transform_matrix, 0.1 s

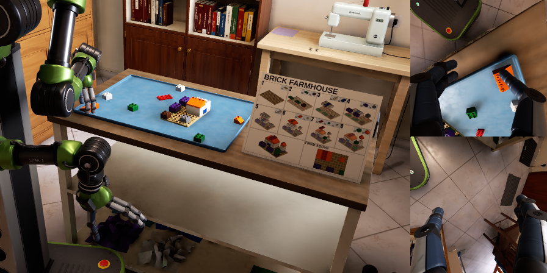R 307 -227 1, 52 -2 -86, 86 -3 52, 126, tips 0 -75 146, 12 74 147, -12 74 147. L 40 385 62, 0 0 -100, -59 81 0, 76, tips 0 47 145, 12 -46 147, -12 -46 147. Base. Camera 540 -1130 817, -2 87 -49, 100 6 7
right matrix: 0.032 0.856 0.517 0.307 0.999 -0.027 -0.017 -0.227 -0.001 0.517 -0.856 0.001; gripper: 0.126; thumb: 0.000 -0.075 0.146; index: 0.012 0.074 0.147; middle: -0.012 0.074 0.147
left matrix: -0.809 -0.587 0.003 0.040 -0.587 0.809 0.000 0.385 -0.002 -0.001 -1.000 0.062; gripper: 0.076; thumb: 0.000 0.047 0.145; index: 0.012 -0.046 0.147; middle: -0.012 -0.046 0.147
base: 0.000 0.000 0.000

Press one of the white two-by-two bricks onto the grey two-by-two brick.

left matrix: -0.815 -0.580 0.002 0.041 -0.580 0.815 0.001 0.387 -0.002 -0.001 -1.000 0.051
